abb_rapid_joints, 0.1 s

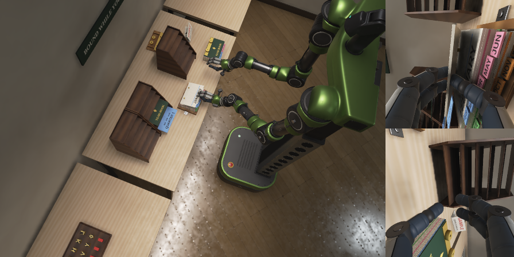R joints 7 -11 95 2 -59 -6, 554 -263 109, 90 -3 -42, 42 -1 91, 18, tips 0 -18 145, 12 17 147, -12 17 146. L joints -45 3 62 -48 -41 75, 549 -37 81, 100 -2 -9, -9 0 -100, 0, tips 0 7 144, 12 -7 146, -12 -7 146. Torso joints 816. Base. Camera 434 808 1723, 5 -35 -94, -94 -32 7
T_ROB_R: MoveAbsJ [6.7,-10.8,94.6,2.3,-58.9,-5.7], vmax, fine, tool0;
T_ROB_R: g_MoveTo 17.9;
T_ROB_R: Set_thumb [0.0,-18.1,145.1];
T_ROB_R: Set_index [11.5,17.2,146.8];
T_ROB_R: Set_middle [-11.5,16.7,146.4];
T_ROB_L: MoveAbsJ [-45.1,3.4,62.4,-48.3,-40.9,74.5], vmax, fine, tool0;
T_ROB_L: g_MoveTo 0.0;
T_ROB_L: Set_thumb [0.0,7.3,143.7];
T_ROB_L: Set_index [11.5,-7.0,145.8];
T_ROB_L: Set_middle [-11.5,-6.8,146.1];
Set_torso [816.3];
Set_base [0.0,0.0,0.0];

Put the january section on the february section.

T_ROB_R: MoveAbsJ [6.8,-10.9,94.7,2.4,-59.0,-5.7], vmax, fine, tool0;
T_ROB_R: Set_thumb [0.0,-18.0,145.1];
T_ROB_R: Set_index [11.5,17.8,146.8];
T_ROB_R: Set_middle [-11.5,16.8,146.4];
T_ROB_L: MoveAbsJ [-43.7,2.9,67.9,-34.3,-46.7,61.0], vmax, fine, tool0;
T_ROB_L: Set_thumb [0.0,-8.7,135.7];
T_ROB_L: Set_index [11.5,7.6,138.8];
T_ROB_L: Set_middle [-11.5,9.2,138.1];
Set_base [-0.1,-0.1,0.0];
